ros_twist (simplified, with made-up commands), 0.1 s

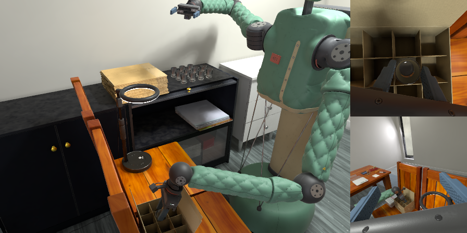R 463 -407 1254, 74 66 -7, 67 -74 10, 110. L 885 135 599, 37 -14 -92, -36 -93 0, 47. Camera 1193 805 1454, -43 -76 -49, -87 49 0

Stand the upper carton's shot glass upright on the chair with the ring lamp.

right_twist: {linear: {x: 0.003, y: 0.001, z: -0.001}, angular: {x: 0.00, y: 0.00, z: 0.00}}
right_gripper: {position: 0.110}
left_twist: {linear: {x: 0.007, y: 0.002, z: 0.060}, angular: {x: 0.00, y: 0.00, z: 0.00}}
left_gripper: {position: 0.044}
